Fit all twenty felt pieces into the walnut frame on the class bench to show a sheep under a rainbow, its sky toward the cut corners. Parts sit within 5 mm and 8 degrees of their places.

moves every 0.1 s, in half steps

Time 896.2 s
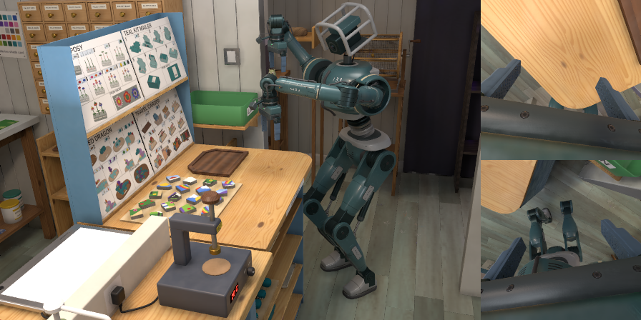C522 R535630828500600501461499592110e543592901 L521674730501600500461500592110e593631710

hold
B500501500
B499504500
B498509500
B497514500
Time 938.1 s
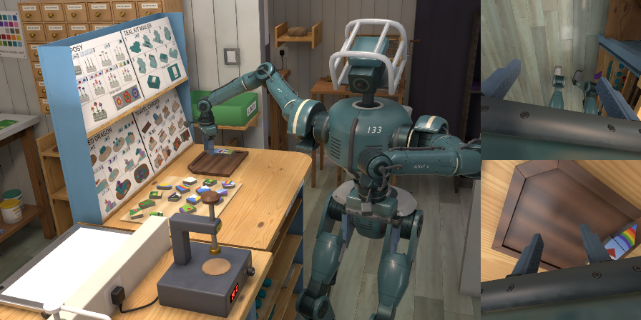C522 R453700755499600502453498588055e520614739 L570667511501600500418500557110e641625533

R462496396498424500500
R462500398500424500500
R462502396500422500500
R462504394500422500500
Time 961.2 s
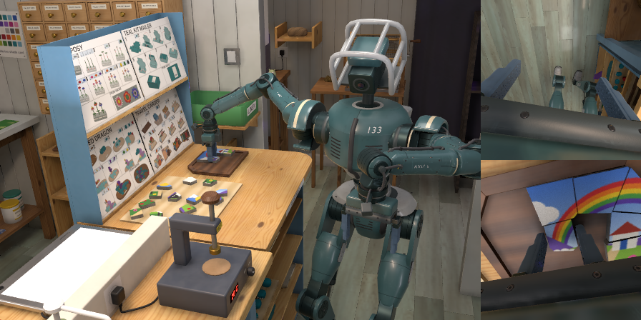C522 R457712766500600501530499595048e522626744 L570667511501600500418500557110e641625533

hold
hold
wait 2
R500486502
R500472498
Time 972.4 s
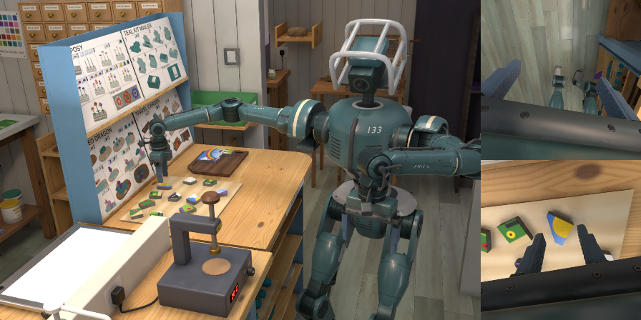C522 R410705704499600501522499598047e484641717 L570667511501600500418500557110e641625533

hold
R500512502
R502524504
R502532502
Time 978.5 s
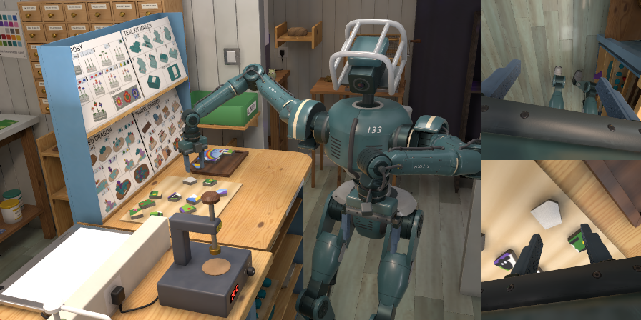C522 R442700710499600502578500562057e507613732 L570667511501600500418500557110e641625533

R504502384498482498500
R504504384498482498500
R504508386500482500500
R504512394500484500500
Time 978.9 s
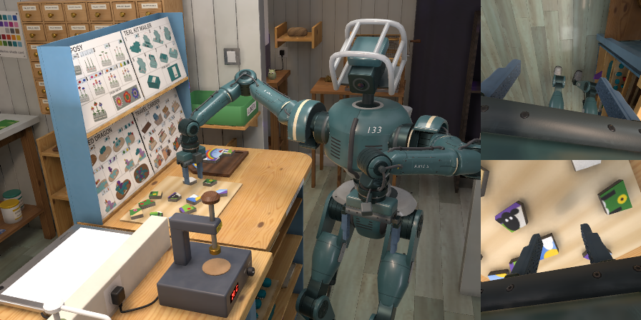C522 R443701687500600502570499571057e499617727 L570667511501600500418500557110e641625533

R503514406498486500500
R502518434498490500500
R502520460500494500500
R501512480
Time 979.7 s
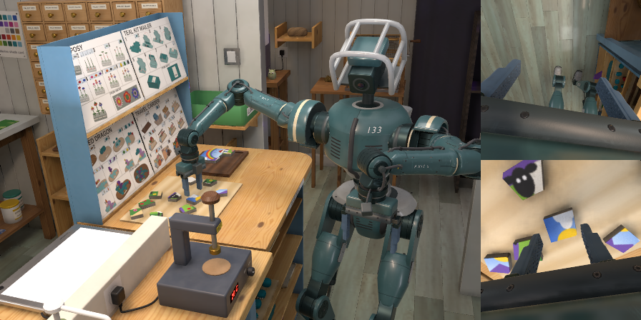C522 R443705671500600501564499577057e491625722 L570667511501600500418500557110e641625533

R500500500
R500502500
R500512500
R500524500
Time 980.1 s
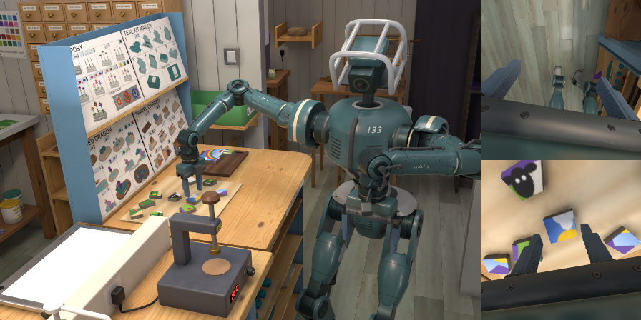C522 R443706671500600501564499577057e491625722 L570667511501600500418500557110e641625533

R500530500
R500528500
R500520500
R500512500
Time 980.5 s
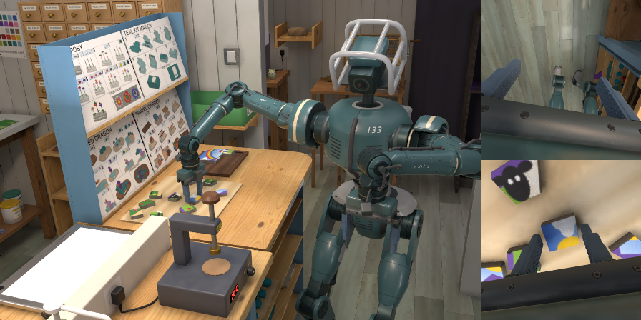C522 R443712671500600501564499577057e489627722 L570667511501600500418500557110e641625533

R500506500
hold
hold
R500500500500500500484
hold
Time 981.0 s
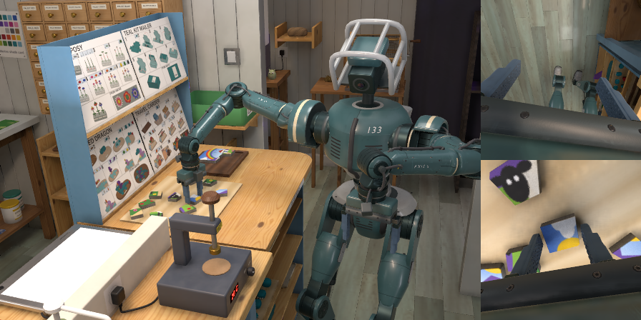C522 R443713671500600501564499577054e489628721 L570667511501600500418500557110e641625533

hold
hold
hold
hold
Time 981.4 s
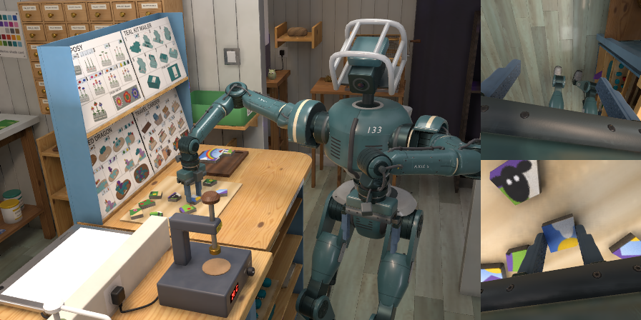C522 R443713671500600501564499577043e489628721 L570667511501600500418500557110e641625533

hold
R500500500500500500497
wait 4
R500488500500500500496
R500474504500502500500
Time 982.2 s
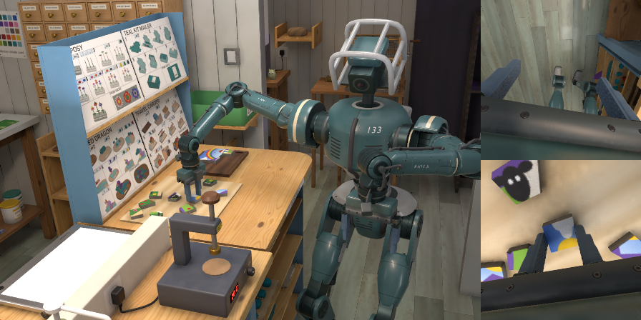C522 R443711671500600501564499577042e489627722 L570667511501600500418500557110e641625533

R501456514500506500500
R500444528500510500500
R499454552500520500506
R498474578500532500500
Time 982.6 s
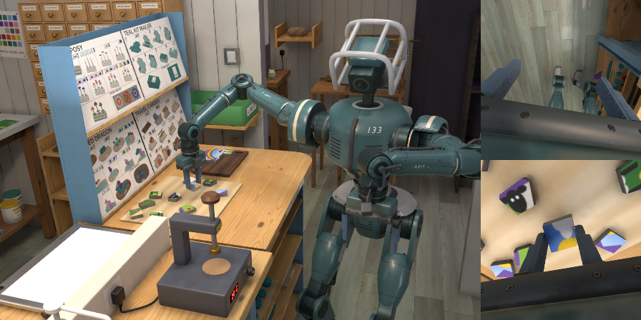C522 R444701680500600501573500569041e495620725 L570667511501600500418500557110e641625533

R497486598500540500500
R498490608502542500500
R498494612502544500500
R498496614500546500500
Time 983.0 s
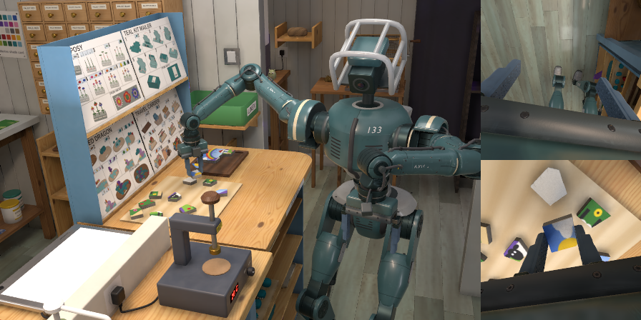C522 R443699701500600502589500546040e504612729 L570667511500600500418500557110e641625533

R498498612500546500500
R498500612502544500500
R498502610502544500500
R498506610500544500500
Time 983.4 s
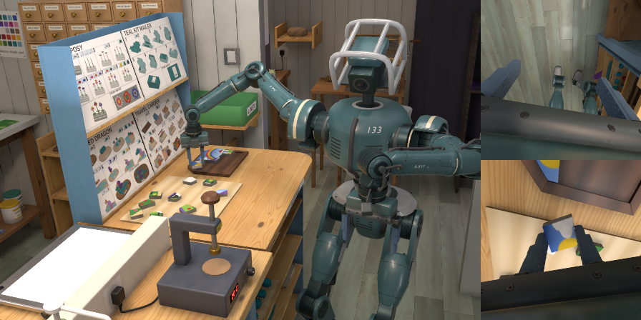C522 R443699728500600501600500509040e509611732 L570667511500600500418500557110e641625533

R498508612500544500500
R498510610500544500500
R497512600502540500500
R499514588502536500500
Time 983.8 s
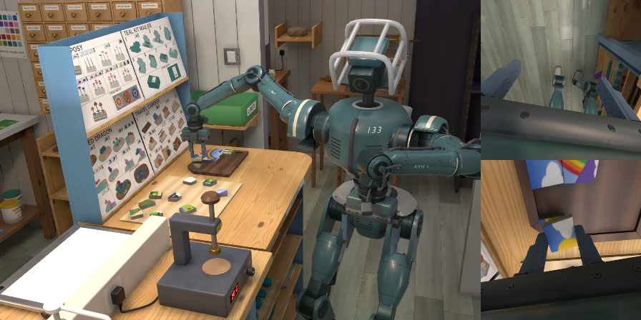C522 R443702751500600501597500477040e509615735 L570667511500600500418500557110e641625533

R499518564502526500500
R498518540500516502500
R499512518
hold
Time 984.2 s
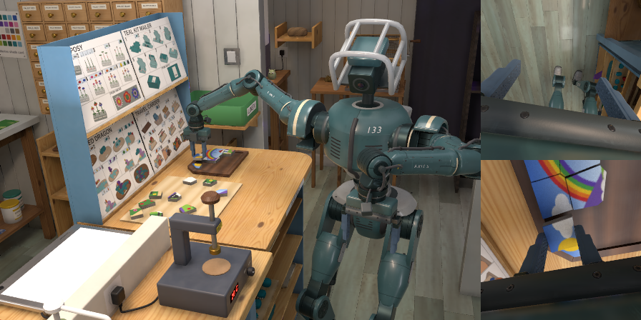C522 R443705759500600501594501467040e508620735 L570667511501600500418500557110e641625533

hold
hold
R500506500
R500512500500502498500
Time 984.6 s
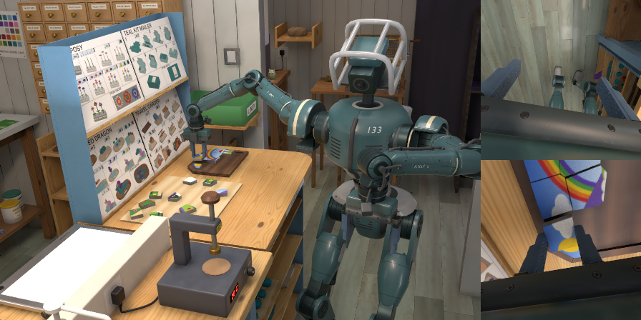C522 R443705759500600501594501467040e508620735 L570667511501600500418500557110e641625533

R500514500
R500514500
R500516500
R500518500
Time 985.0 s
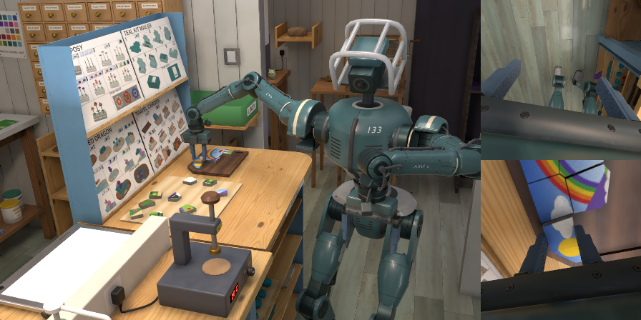C522 R443709759500600501594500466041e506622735 L570667511501600500418500557110e641625533

R500518498
R500514500
R500508500
R500504500500500502512
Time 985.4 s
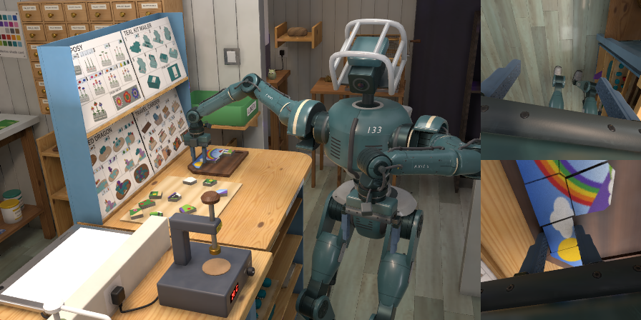C522 R443711759500600501594500467040e506623735 L570667511501600500418500557110e641625533

R500504500
hold
R500500500
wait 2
R500486500
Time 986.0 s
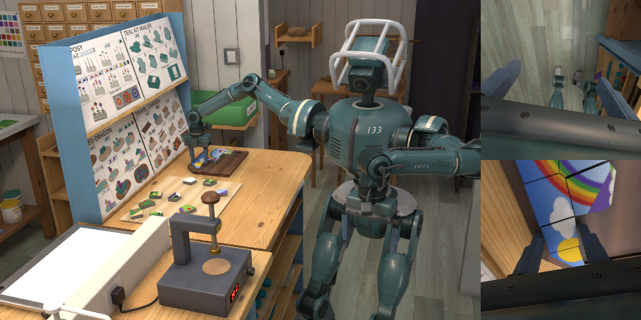C522 R443712759500600501594501467052e506623735 L570667511501600500418500557110e641625533

R500472500500498500500
R500466492500490500500
R499468478500480500503
R496476458500462500500
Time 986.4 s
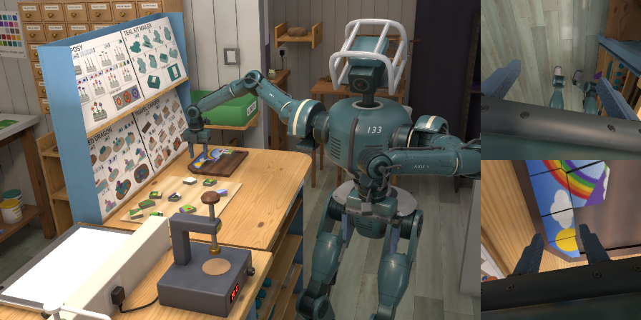C522 R443706757499600501596501472052e508620735 L570667511501600500418500557110e641625533

R495486438500444500500
R494490424500430500500
R494490418500422500500
R493492414500420502500
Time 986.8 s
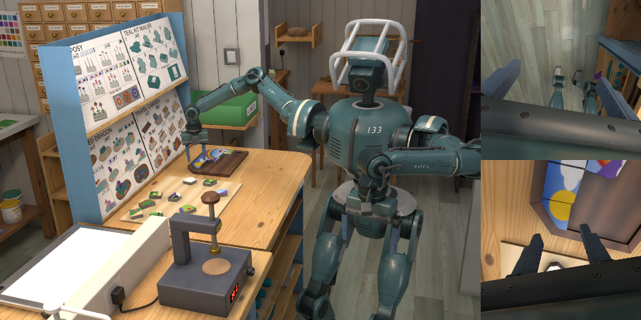C522 R442703743499600501599501516055e510617735 L570667511501600500418500557110e641625533

R491494412500420502500
R491494412500420500500
R493494412500420500500
R493494412500420500500
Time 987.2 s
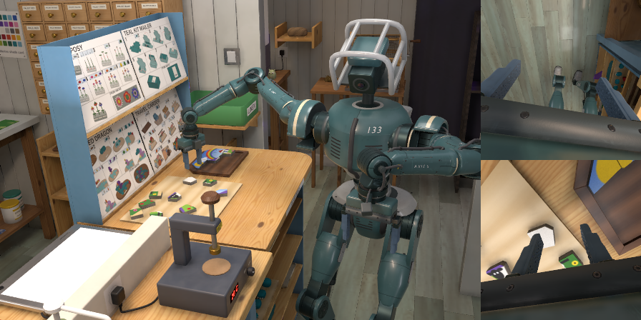C522 R440701722498600501566500575055e508618735 L570667511501600500418500557110e641625533

R493496414500420500500
R493498412500418500500
R491498414500418502500
R491498414500420500500
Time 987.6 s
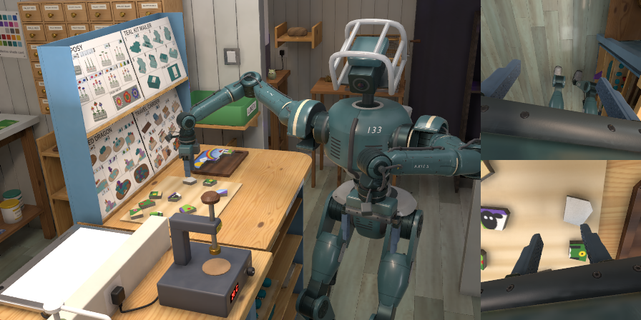C522 R438701703498600501510500599055e503621732 L570667511501600500418500557110e641625533

R493500412500420500500
R493500412500420500500
R493500414502420500500
R493502414502420500500
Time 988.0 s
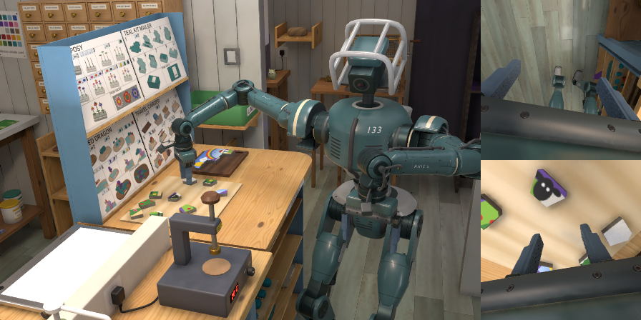C522 R436701684498600500451499587055e494628727 L570667511501600500418500557110e641625533

R493504414500420500500
R491504414500420500500
R491504414500420500500
R493506412500418500500
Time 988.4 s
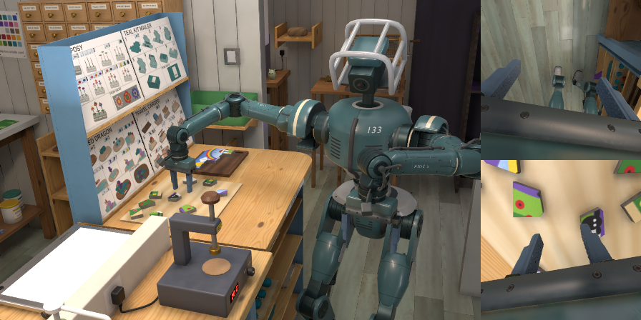C522 R434701665499600500410499543055e485639719 L570667511501600500418500557110e641625533

R493506412500418502500
R493506412500418502500
R491508414502420500500
R494510422502426500500
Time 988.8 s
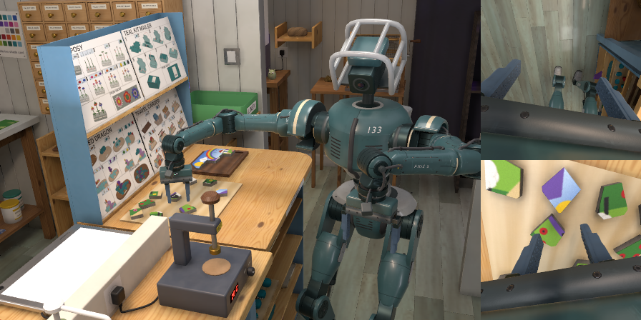C522 R432703646500600501401500483055e477652705 L570667511501600500418500557110e641625533

R494510432500436500500
R495510450500454500500
R498512468500472502500
R499510486500488502500
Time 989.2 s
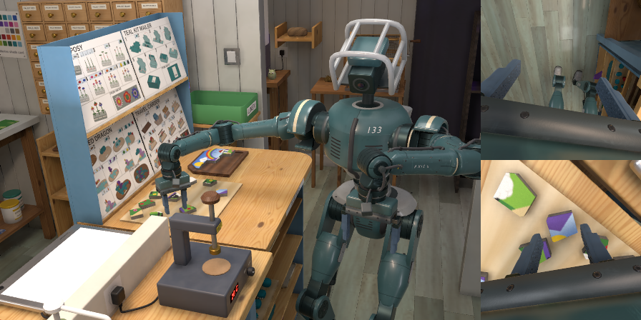C522 R432706634500600501414500449055e475658695 L570667511501600500418500557110e641625533

R500504498500496500500
hold
hold
R498510502
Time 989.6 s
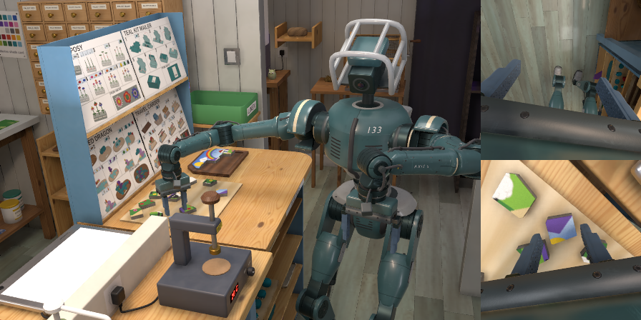C522 R432706634500600501415500447055e474658694 L570667511501600500418500557110e641625533

R498522504
R500530502
R500530500
R500522500
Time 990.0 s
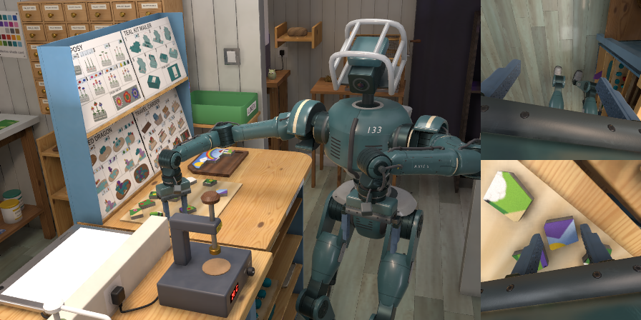C522 R431712635500600501415500447055e475659695 L570667511501600500418500557110e641625533

R500512500
R500504500
hold
R500500500500502500484
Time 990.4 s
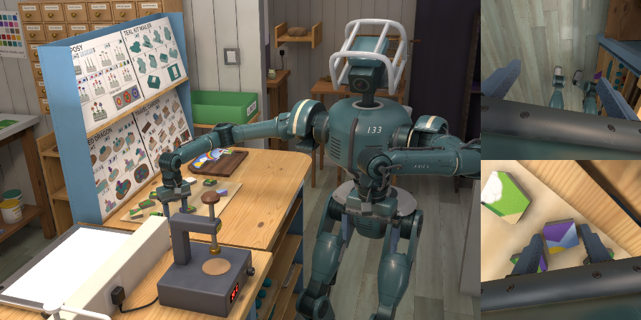C522 R431713635500600501415500447055e475659695 L570667511501600500418500557110e641625533

hold
R500500500500500500500
hold
hold
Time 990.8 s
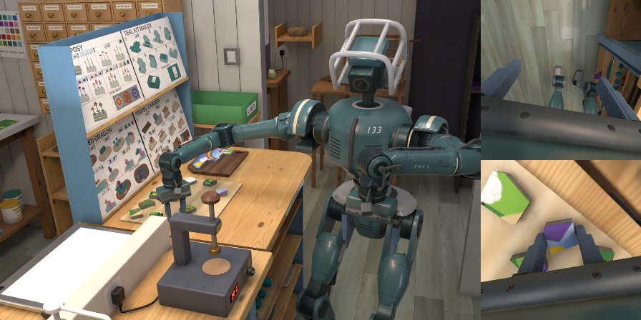C522 R431713635500600501415500448042e475659695 L570667511501600500418500557110e641625533

hold
R500488500
R500474502
R503456514500498500500
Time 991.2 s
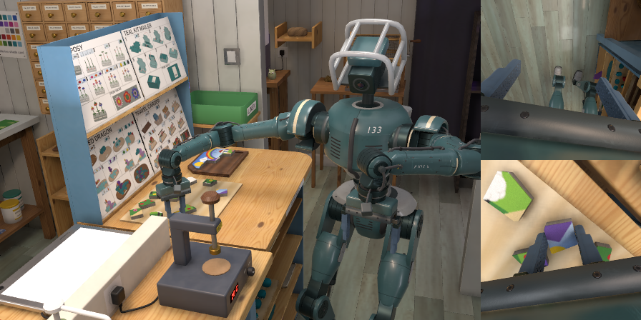C522 R431710635500600501415500448041e475659695 L570667511501600500418500557110e641625533

R506446532500494500500
R509454562500490500500
R515472587500486500500
R518486607500482500500
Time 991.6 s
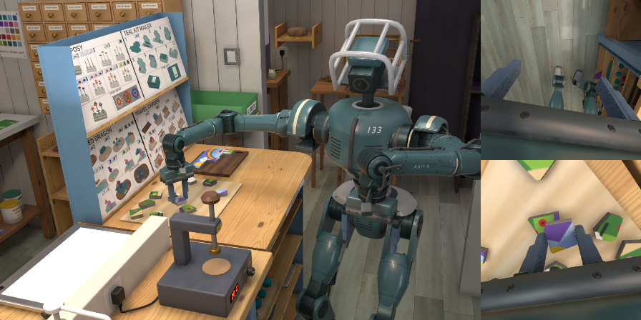C522 R433701647499600501419500442041e478650707 L570667511501600500418500557110e641625533

R520490617500480500500
R523492623500480498500e560408581
R523494623500480498500e566422569
R521496623500480500500e567434558
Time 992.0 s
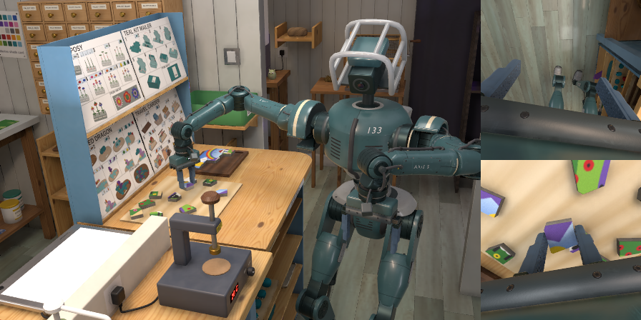C522 R439699677499600501430500429041e491632724 L570667511501600500418500557110e641625533

R521498625500480500500
R521500623502482500500
R519502623502480500500
R519504623500480498500
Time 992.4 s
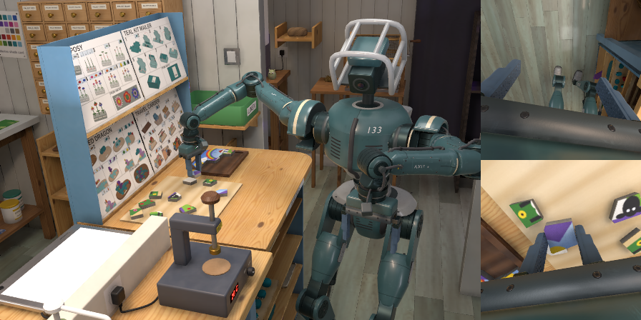C522 R443699701499600501439500420041e505621734 L570667511501600500418500557110e641625533

R521506623500480498500
R521508625500480500500
R519508621500480500500
R518510613502482500500
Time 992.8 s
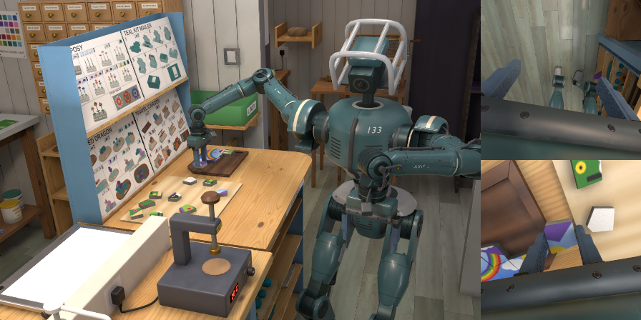C522 R448701731500600500453500412041e516620740 L570667511500600500418500557110e641625533

R517514599502484500500
R512516571502488500500
R506516542502492500500
R501510518
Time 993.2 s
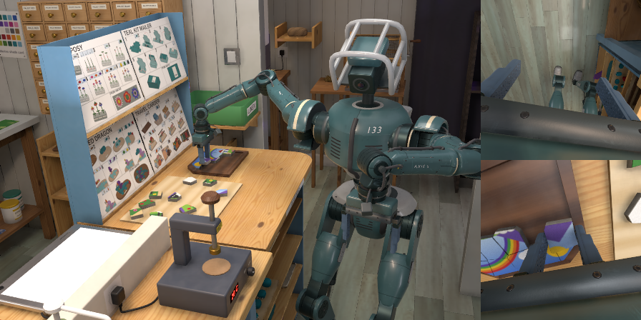C522 R451704744500600501460501408041e520622743 L570667511501600500418500557110e641625533

R500504506
hold
hold
R502506500
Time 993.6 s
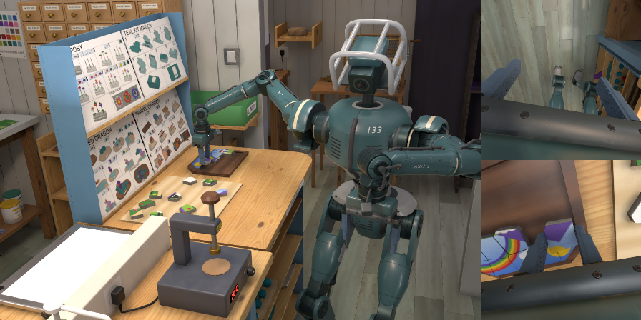C522 R451705744500600501460501408041e520623743 L570667511501600500418500557110e641625533

R504514500
R504518500498500500500
R502516500
R500518500
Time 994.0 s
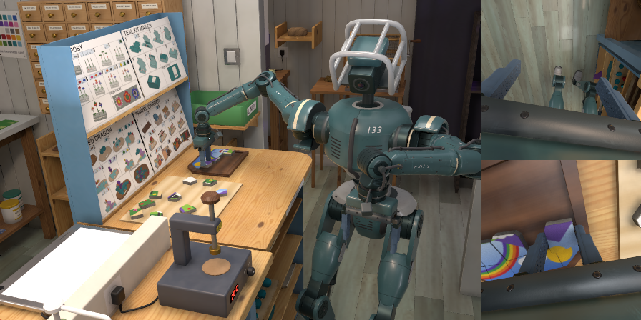C522 R452708745500600500460500408041e520624743 L570667511501600500418500557110e641625533

R500518500
R496516498
R496512498
R498510498
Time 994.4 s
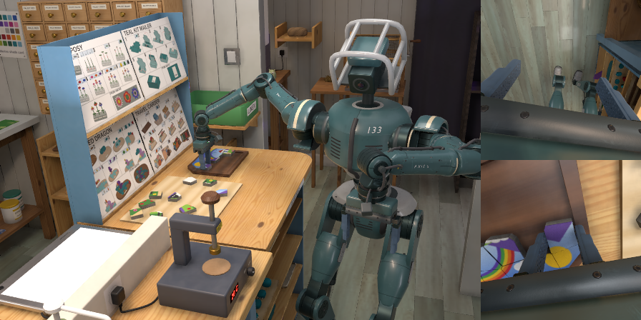C522 R451712744500600501460501408041e519625743 L570667511501600500418500557110e641625533

R498506500500500500510
hold
hold
hold
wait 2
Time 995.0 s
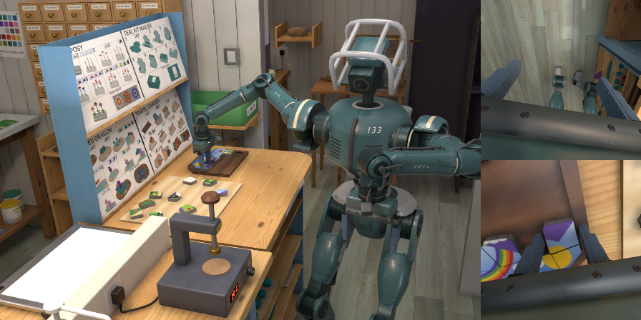C522 R451712744500600501460500408051e518626743 L570667511501600500418500557110e641625533

R502488500
R500472498
R494454492500508500500
R487446481500520500510
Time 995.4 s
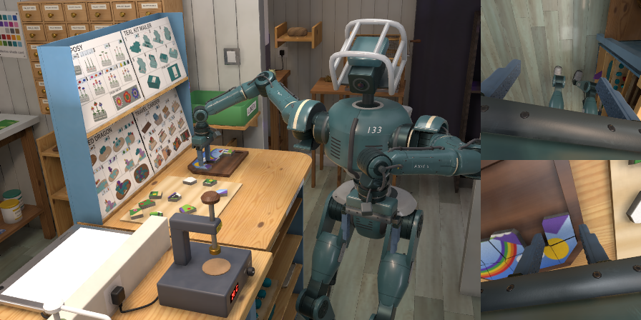C522 R450705743500600501456500410051e519624743 L570667511501600500418500557110e641625533

R476460461500536500500
R463480444502552498500
R450490429500566498500
R446492421500576500500
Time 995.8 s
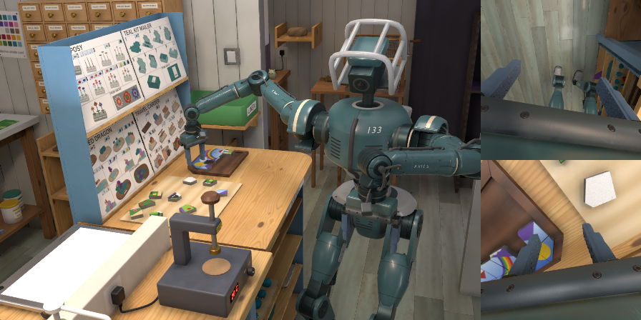C522 R441700730500600501423501436061e512621738 L570667511501600500418500557110e641625533

R448492421500576500500
R446494421500576500500
R446498421500578500500
R446500419500578500500
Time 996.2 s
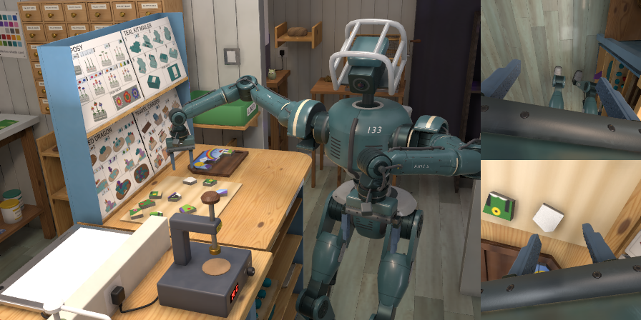C522 R429699712500600501401501489061e500624731 L570667511501600500418500557110e641625533

R446500421500576500500
R444502421500578500500
R444504419500578500500
R444506419502576502500
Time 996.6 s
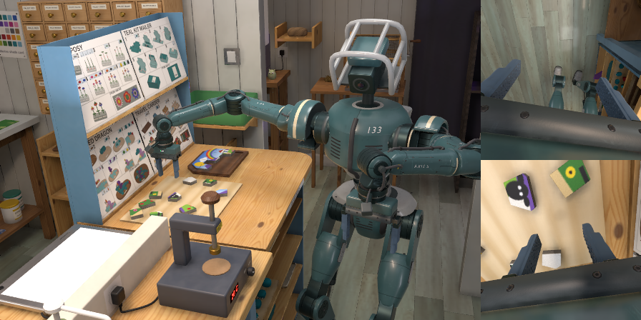C522 R416699695501600501411500545061e487635721 L570667511501600500418500557110e641625533

R444506421502578502500
R444508423500576502500
R448510427500570502500
R454512434500560502500
